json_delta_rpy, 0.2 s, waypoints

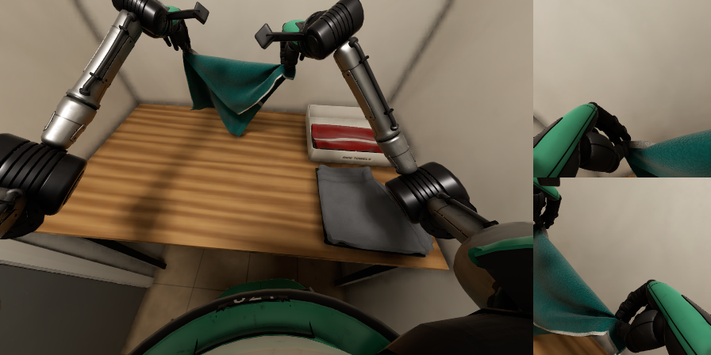R 624 -124 324, 48 3 -87, 87 6 48, 1, tips 13 45 121, 19 61 125, 4 61 126, -13 55 122, -28 55 109. L 760 153 326, 49 1 -87, -87 -2 -49, 0, tips 15 -46 122, 21 -59 126, 5 -55 125, -13 -50 121, -28 -52 109. Base. Head -7 49. Camera 114 -9 526, 59 -8 -81, -12 -99 1

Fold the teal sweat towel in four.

{"right": {"position": {"x": -7.8, "y": 2.0, "z": -30.6}, "rotation": {"roll": 0.1, "pitch": 1.0, "yaw": 0.5}, "grip": 0.00, "thumb": {"thumb_x": 7.3, "thumb_y": 30.8, "thumb_z": -18.2}, "index": {"index_x": 0.9, "index_y": -23.1, "index_z": -9.8}, "middle": {"middle_x": 0.4, "middle_y": -12.8, "middle_z": -5.8}, "ring": {"ring_x": -0.1, "ring_y": -1.2, "ring_z": -0.8}}, "left": {"position": {"x": -8.8, "y": 2.3, "z": -31.6}, "rotation": {"roll": 0.1, "pitch": 1.0, "yaw": 1.5}, "thumb": {"thumb_x": 5.3, "thumb_y": -31.5, "thumb_z": -19.6}, "index": {"index_x": -1.7, "index_y": 25.2, "index_z": -12.0}, "middle": {"middle_x": 0.6, "middle_y": 11.2, "middle_z": -5.5}, "ring": {"ring_x": 0.0, "ring_y": 0.1, "ring_z": 0.0}, "little": {"little_x": 0.1, "little_y": 0.0, "little_z": 0.0}}, "base": {"forward": -0.1, "left": 0.0, "turn_left": 0.0}}
